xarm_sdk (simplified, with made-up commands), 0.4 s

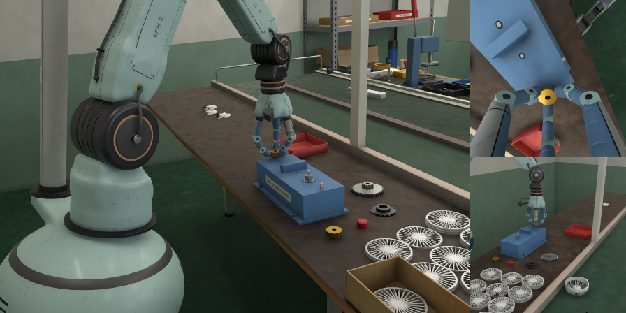R 395 82 89, 0 0 -100, -23 97 0, 22, tips 0 -19 147, 16 11 146, -16 10 146. Camera -306 -776 466, 53 78 -33, 81 -58 -7
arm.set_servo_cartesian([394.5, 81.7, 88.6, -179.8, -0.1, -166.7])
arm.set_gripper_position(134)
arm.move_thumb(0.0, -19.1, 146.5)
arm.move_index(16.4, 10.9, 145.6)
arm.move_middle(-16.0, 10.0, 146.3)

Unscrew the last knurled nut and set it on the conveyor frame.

arm.set_servo_cartesian([393.7, 80.9, 89.6, -179.9, 0.0, -111.8])
arm.set_gripper_position(48)
arm.move_thumb(0.0, -11.1, 143.1)
arm.move_index(8.6, 3.1, 141.1)
arm.move_middle(-6.0, 3.0, 140.8)
